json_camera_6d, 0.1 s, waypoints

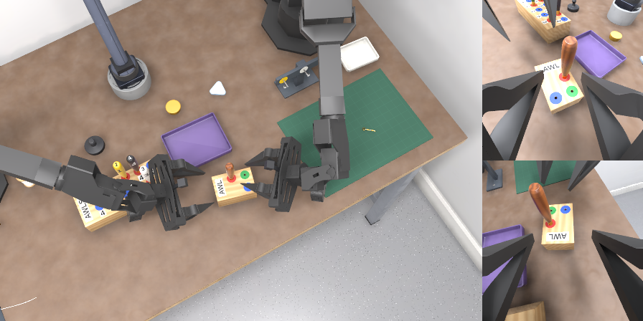R -80 61 1090, 74 -1 67, 29 91 -30, 66. L 17 31 1100, -79 5 62, 21 -92 34, 43. Camera 1142, -4 -36 -93
{"right": {"position": [-0.080, 0.061, 1.090], "rotation": [0.608, -0.415, -0.677, 0.287, 0.910, -0.300], "gripper": 0.066}, "left": {"position": [0.017, 0.031, 1.100], "rotation": [-0.583, -0.392, -0.712, 0.208, -0.919, 0.335], "gripper": 0.043}}

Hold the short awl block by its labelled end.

{"right": {"position": [-0.066, 0.053, 1.107], "rotation": [0.606, -0.463, -0.646, 0.326, 0.886, -0.329], "gripper": 0.066}, "left": {"position": [0.013, 0.030, 1.106], "rotation": [-0.584, -0.378, -0.718, 0.200, -0.925, 0.324], "gripper": 0.043}}
